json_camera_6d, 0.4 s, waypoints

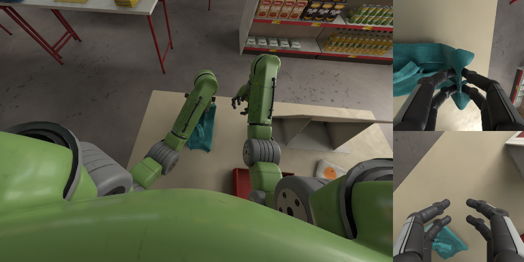R 236 -123 698, -4 42 91, 69 67 -28, 30, tips 19 -23 147, 18 23 147, -18 23 146, -18 -23 147. L 41 -135 714, 3 12 99, 16 -98 12, 3, tips 18 10 147, 18 -9 146, -18 -8 146, -18 12 146. Base. Camera 690, 0 -42 -91
{"right": {"position": [0.236, -0.123, 0.698], "rotation": [0.722, -0.616, 0.314, 0.691, 0.666, -0.282], "gripper": 0.030, "thumb": [0.019, -0.023, 0.147], "index": [0.018, 0.023, 0.147], "middle": [-0.018, 0.023, 0.146], "ring": [-0.018, -0.023, 0.147]}, "left": {"position": [0.041, -0.135, 0.714], "rotation": [-0.987, -0.153, 0.053, 0.158, -0.981, 0.116], "gripper": 0.003, "thumb": [0.018, 0.010, 0.147], "index": [0.018, -0.009, 0.146], "middle": [-0.018, -0.008, 0.146], "ring": [-0.018, 0.012, 0.146]}, "base": [0.000, 0.000, 0.000]}

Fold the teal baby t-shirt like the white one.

{"right": {"position": [0.236, -0.123, 0.698], "rotation": [0.722, -0.617, 0.313, 0.691, 0.666, -0.281], "gripper": 0.030, "thumb": [0.019, -0.024, 0.147], "index": [0.018, 0.023, 0.147], "middle": [-0.018, 0.023, 0.146], "ring": [-0.018, -0.023, 0.147]}, "left": {"position": [0.033, -0.100, 0.682], "rotation": [-0.987, -0.152, 0.049, 0.152, -0.988, -0.006], "gripper": 0.000, "thumb": [0.018, -0.009, 0.137], "index": [0.018, 0.016, 0.133], "middle": [-0.018, 0.017, 0.132], "ring": [-0.018, -0.013, 0.133]}, "base": [0.000, 0.000, 0.000]}
